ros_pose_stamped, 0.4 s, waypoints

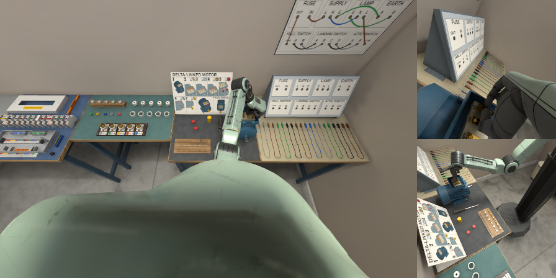R 716 -64 193, 0 0 -100, 21 -98 0, 0, tips 22 42 129, 25 68 130, 8 54 76, -13 51 67. Base. Camera 92 20 914, 46 15 -88, 31 -95 0
pose: {position: {x: 0.7159, y: -0.0638, z: 0.1932}, orientation: {x: 0.994, y: 0.106, z: 0.002, w: 0.001}}
gripper: {position: 0.0005}
thumb: {thumb_x: 0.0224, thumb_y: 0.0416, thumb_z: 0.1285}
index: {index_x: 0.0251, index_y: 0.0684, index_z: 0.1304}
middle: {middle_x: 0.0083, middle_y: 0.0540, middle_z: 0.0757}
ring: {ring_x: -0.0134, ring_y: 0.0513, ring_z: 0.0670}
base: {forward: 0.0000, left: 0.0000, turn_left: 0.000}

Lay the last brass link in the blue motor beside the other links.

pose: {position: {x: 0.7167, y: -0.0637, z: 0.1877}, orientation: {x: 0.994, y: 0.106, z: 0.002, w: 0.001}}
gripper: {position: 0.0000}
thumb: {thumb_x: 0.0233, thumb_y: 0.0474, thumb_z: 0.1257}
index: {index_x: 0.0258, index_y: 0.0633, index_z: 0.1280}
middle: {middle_x: 0.0083, middle_y: 0.0532, middle_z: 0.0762}
ring: {ring_x: -0.0134, ring_y: 0.0514, ring_z: 0.0669}
base: {forward: -0.0002, left: 0.0000, turn_left: 0.000}
